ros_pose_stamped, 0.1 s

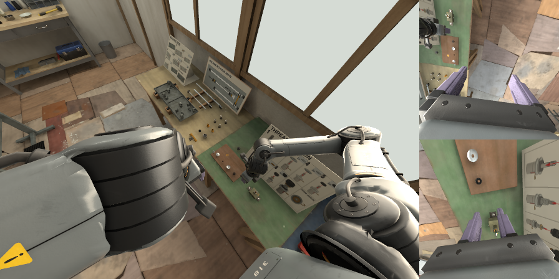R 257 -329 100, 0 0 -100, 0 -100 0, 36. L 319 -31 490, 0 0 -100, 0 100 0, 94. Base. Camera 214 -40 879, 41 -30 -86, -60 -80 0
right_pose: {position: {x: 0.2566, y: -0.3289, z: 0.1002}, orientation: {x: -1.000, y: 0.000, z: 0.001, w: 0.000}}
right_gripper: {position: 0.0365}
left_pose: {position: {x: 0.3191, y: -0.0310, z: 0.4901}, orientation: {x: 0.000, y: 1.000, z: 0.000, w: 0.000}}
left_gripper: {position: 0.0940}
base: {forward: 0.0000, left: 0.0000, turn_left: 0.000}

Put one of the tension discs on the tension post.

right_pose: {position: {x: 0.3109, y: -0.3256, z: 0.1000}, orientation: {x: -1.000, y: 0.000, z: 0.002, w: -0.001}}
left_pose: {position: {x: 0.3192, y: -0.0311, z: 0.4900}, orientation: {x: 0.000, y: 1.000, z: 0.000, w: 0.000}}
base: {forward: -0.0002, left: -0.0001, turn_left: 0.000}
